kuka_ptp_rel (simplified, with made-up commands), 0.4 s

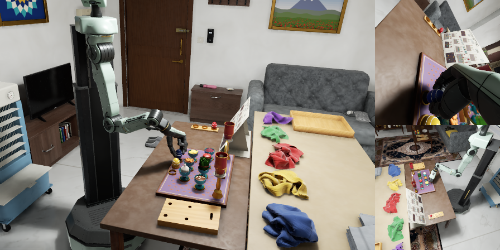R joints -25 5 112 32 -90 -79, 464 300 856, 34 8 -94, -26 97 -1, 32, tips 19 29 148, 31 81 150, 8 79 150, -13 52 68. Torso joints 645. Base. Camera 1737 -414 1642, -79 47 -39, 50 87 5

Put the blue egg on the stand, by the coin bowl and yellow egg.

PTP_REL {A1 -0.07, A2 -0.66, A3 -1.10, A4 0.02, A5 2.01, A6 -1.17}
GRIP(17.1)
